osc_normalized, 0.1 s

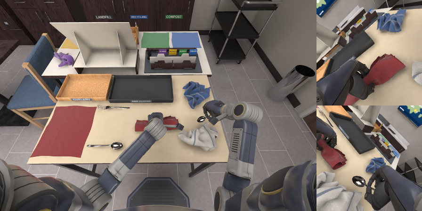R 443 -249 97, 0 0 -100, 94 35 0, 0, tips 18 38 107, 19 51 108, 7 45 64, -10 42 57, -22 41 52. L 430 -5 16, -1 0 -100, -100 -1 1, 18, tips 16 -34 122, 21 -66 124, 4 -67 124, -13 -66 122, -28 -68 109. Base. Head 0 56. Camera 104 -1 707, 56 0 -83, 0 -100 0

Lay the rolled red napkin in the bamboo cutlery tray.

[0.000, 0.000, 0.000, 0.000, 0.000, 0.000, 1.00, 0.000, 0.000, 0.000, 0.000, 0.000, 0.000, 0.000, 0.000, 0.000, 0.000, 0.000, 0.000, 0.000, 0.000, 0.000, 0.000, 0.000, 0.000, 0.000, 0.000, 0.000, 0.88, 0.002, -0.011, -0.003, -0.003, 0.008, 0.000, 0.000, 0.008, 0.000, 0.000, 0.008, 0.000, 0.000, 0.009, 0.000, 0.000, 0.000, 0.000, 0.000, 0.000]
